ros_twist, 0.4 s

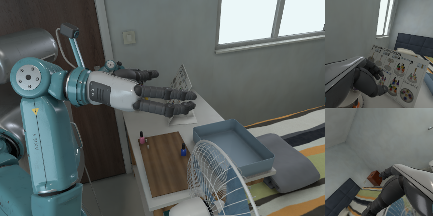R 521 -299 641, 86 48 -18, 48 -87 -6, 96, tips 15 -12 123, 21 106 124, 4 106 125. L 387 663 249, 63 -44 -64, -60 -80 -4, 28, tips 15 -26 125, 23 -68 126, 6 -68 126. Base. Camera 507 -663 805, 0 87 -50, 100 -3 -5

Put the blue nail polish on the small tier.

right_twist: {linear: {x: 0.000, y: 0.000, z: 0.000}, angular: {x: 0.00, y: 0.00, z: 0.00}}
right_gripper: {position: 0.096}
right_thumb: {thumb_x: 0.000, thumb_y: 0.000, thumb_z: 0.000}
right_index: {index_x: 0.000, index_y: 0.000, index_z: 0.000}
right_middle: {middle_x: 0.000, middle_y: 0.000, middle_z: 0.000}
left_twist: {linear: {x: 0.093, y: -0.217, z: -0.024}, angular: {x: -0.04, y: 0.01, z: -0.09}}
left_gripper: {position: 0.028}
left_thumb: {thumb_x: 0.000, thumb_y: 0.000, thumb_z: 0.000}
left_index: {index_x: 0.000, index_y: 0.000, index_z: 0.000}
left_middle: {middle_x: 0.000, middle_y: 0.000, middle_z: 0.000}
cmd_vel: {linear: {x: 0.000, y: 0.000}, angular: {z: 0.000}}
